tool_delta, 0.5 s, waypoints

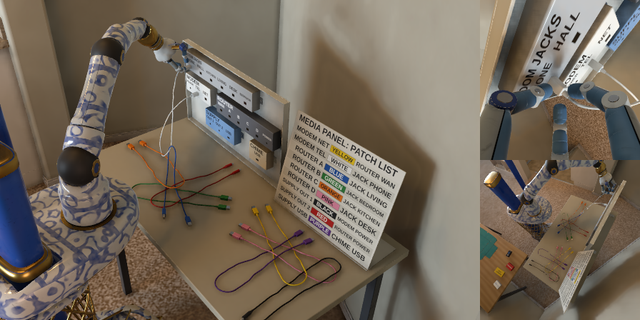R -219 946 1861, 51 75 42, -61 66 -45, 22, tips 0 -19 147, 17 10 146, -16 9 147. Base. Camera 2030, 0 60 80, 100 0 0

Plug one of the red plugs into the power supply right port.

R597539467470483487499i500499500m500500500 B500500500
